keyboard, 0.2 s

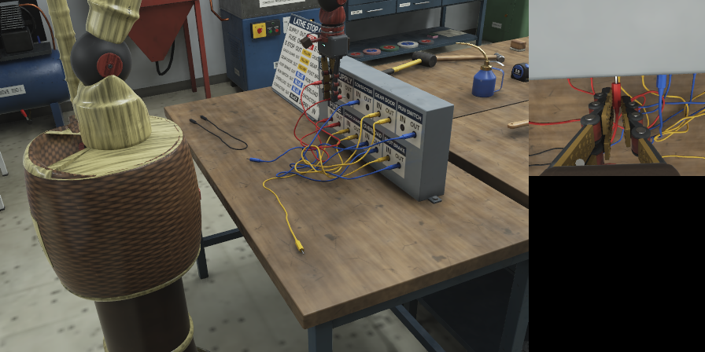R 165 527 1454, 0 100 0, 37 0 -93, 10. Base. Camera 716, -3 47 88, 100 7 0

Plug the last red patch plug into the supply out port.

> x10
